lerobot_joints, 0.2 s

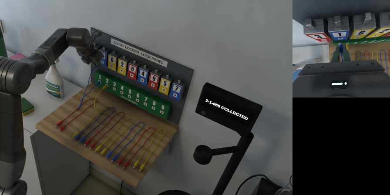R joints 7 28 61 -10 60 19, 678 -175 1074, 48 -21 -85, -40 -92 0, 10. Torso joints 320. Base. Camera -433 -445 1858, 76 1 -65, 12 -99 12
{"j1.pos": 7.1, "j2.pos": 28.5, "j3.pos": 61.5, "j4.pos": -10.0, "j5.pos": 59.5, "j6.pos": 19.2, "grip.pos": 10, "t1.pos": 320.5, "forward.pos": 0.0, "left.pos": 0.0, "turn_left.pos": 0.0}

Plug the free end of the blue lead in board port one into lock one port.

{"j1.pos": 7.5, "j2.pos": 29.9, "j3.pos": 59.0, "j4.pos": -9.4, "j5.pos": 61.0, "j6.pos": 18.4, "grip.pos": 0, "t1.pos": 320.5, "forward.pos": -0.1, "left.pos": 0.0, "turn_left.pos": 0.0}
